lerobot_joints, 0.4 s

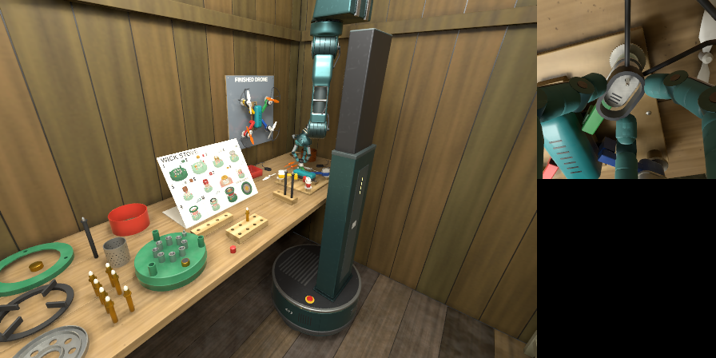R joints 60 -11 107 41 -105 81, 247 -147 875, 2 1 -100, -69 -73 -2, 34, tips 0 -27 152, 21 12 152, -22 13 152. Torso joints 822. Base. Camera -511 1040 1352, 60 -69 -40, -75 -66 1
{"j1.pos": 60.0, "j2.pos": -11.4, "j3.pos": 106.8, "j4.pos": 40.5, "j5.pos": -104.7, "j6.pos": 80.5, "grip.pos": 23, "thumb_x.pos": 0.0, "thumb_y.pos": -26.5, "thumb_z.pos": 151.7, "index_x.pos": 21.3, "index_y.pos": 12.3, "index_z.pos": 152.0, "middle_x.pos": -21.7, "middle_y.pos": 12.5, "middle_z.pos": 152.2, "t1.pos": 821.6, "forward.pos": 0.0, "left.pos": 0.0, "turn_left.pos": 0.0}

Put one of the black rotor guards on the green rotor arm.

{"j1.pos": 60.0, "j2.pos": -11.3, "j3.pos": 104.7, "j4.pos": 40.1, "j5.pos": -103.2, "j6.pos": 79.2, "grip.pos": 13, "thumb_x.pos": 0.0, "thumb_y.pos": -20.7, "thumb_z.pos": 149.8, "index_x.pos": 17.2, "index_y.pos": 6.3, "index_z.pos": 149.9, "middle_x.pos": -18.7, "middle_y.pos": 6.5, "middle_z.pos": 150.8, "t1.pos": 821.6, "forward.pos": 0.0, "left.pos": 0.0, "turn_left.pos": 0.0}
